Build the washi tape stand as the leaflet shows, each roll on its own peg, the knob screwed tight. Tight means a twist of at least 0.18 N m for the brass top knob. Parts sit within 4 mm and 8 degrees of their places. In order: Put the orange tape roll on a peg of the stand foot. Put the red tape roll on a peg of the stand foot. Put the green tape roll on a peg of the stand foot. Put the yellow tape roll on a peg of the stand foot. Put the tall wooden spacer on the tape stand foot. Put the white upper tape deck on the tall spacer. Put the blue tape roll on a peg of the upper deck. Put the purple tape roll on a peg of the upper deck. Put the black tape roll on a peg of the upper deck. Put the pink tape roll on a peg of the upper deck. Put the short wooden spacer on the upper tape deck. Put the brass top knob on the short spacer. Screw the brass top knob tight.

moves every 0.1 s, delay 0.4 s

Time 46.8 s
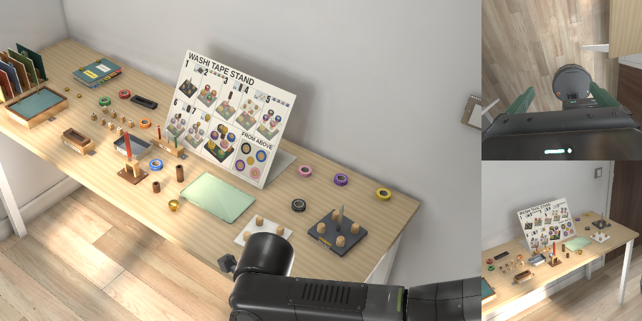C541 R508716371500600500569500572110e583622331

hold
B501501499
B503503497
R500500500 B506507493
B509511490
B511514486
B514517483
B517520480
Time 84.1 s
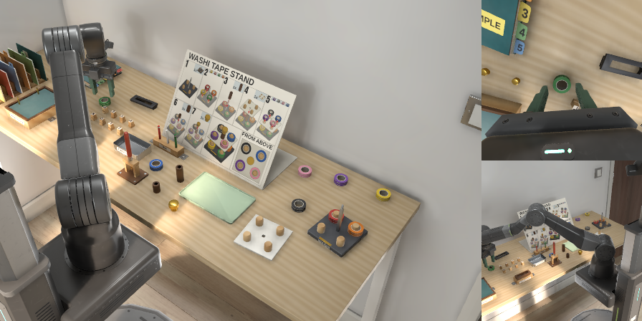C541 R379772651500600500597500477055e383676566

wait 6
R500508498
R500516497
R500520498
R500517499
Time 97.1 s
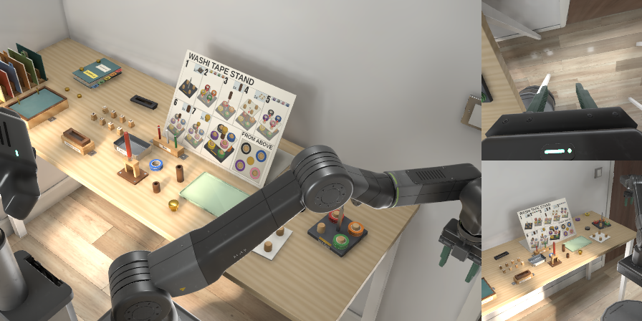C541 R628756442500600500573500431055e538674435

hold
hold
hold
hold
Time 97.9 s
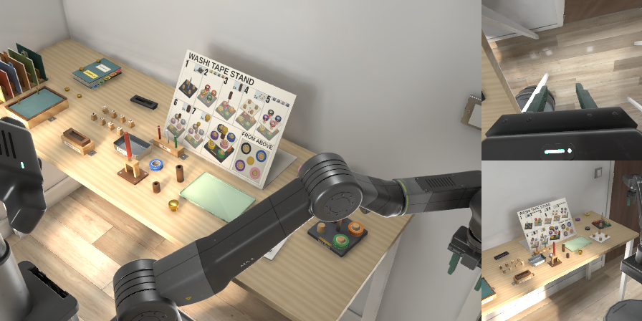C541 R631756438500600500572500431055e541675431

R483500558503501497500
R483500559503502497500
R483502559503502497500
R482501559503501497500
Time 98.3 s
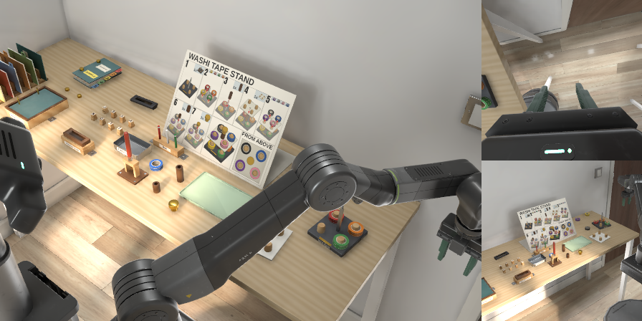C541 R627757451502600502572500430055e538673436

R483501558503501497500
R483501558503502497500
R483501559503502497500
R483501559503501497500
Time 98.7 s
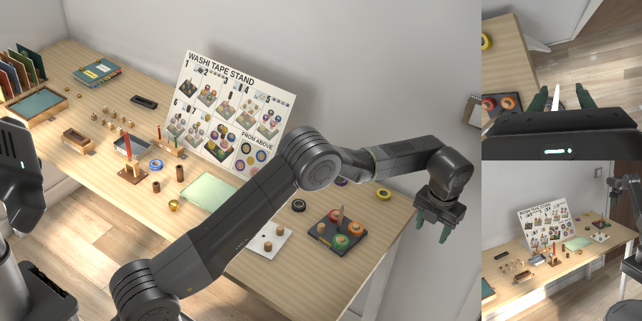C541 R621758477507600506570500429055e532671447

R483501558503501497500
R483503557503501497500
R485511551503501498500
R488521540502501498500
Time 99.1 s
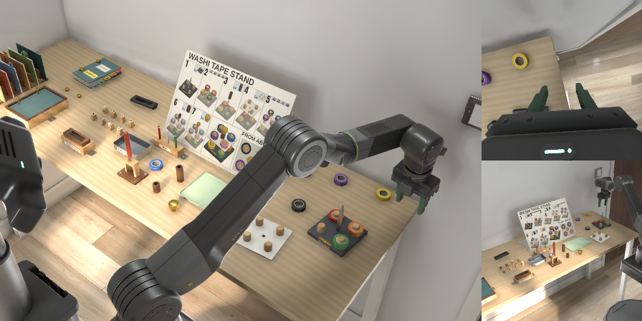C541 R614759503511599510568500427055e527673459

R493526523
R497525508
R499516500501500500500
hold
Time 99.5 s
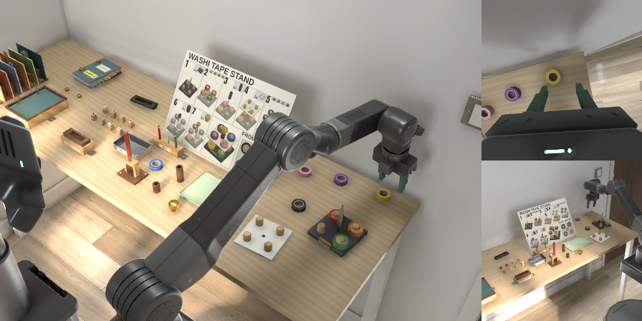C541 R608763526515598513567500426055e523679470

hold
hold
hold
hold
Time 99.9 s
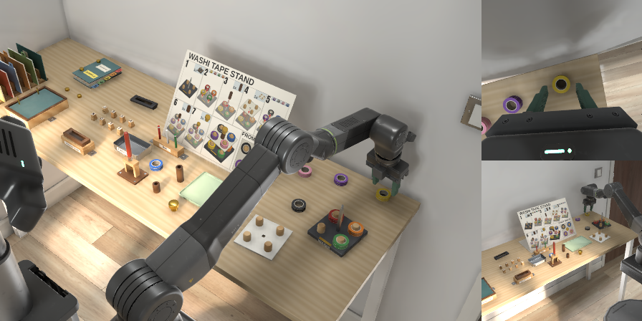C541 R607772530515598514567500426055e523685474

hold
R499507501
R499516502
R499520502
R499517500
R499510499
hold
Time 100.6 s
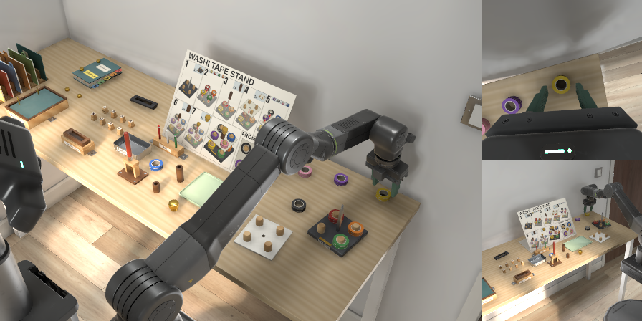C541 R607774530515598514567500426055e523686475

hold
R499499499500500500481
hold
R499499500
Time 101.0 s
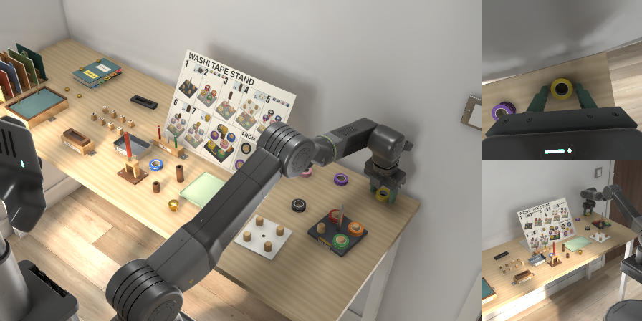C541 R607780531515598514567500426055e524690476

hold
hold
hold
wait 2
R499486499
